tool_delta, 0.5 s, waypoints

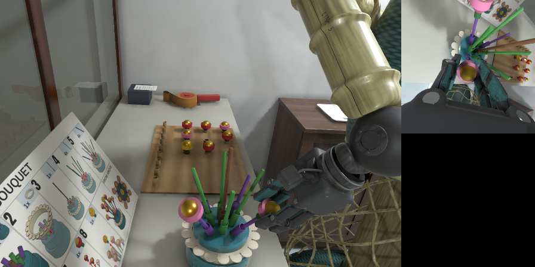R 149 344 389, -40 84 37, 5 -38 92, 40. Base. Camera 1324, 3 45 89, 100 -6 0

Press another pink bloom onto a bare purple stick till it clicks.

R500501513500500500490 B500500500
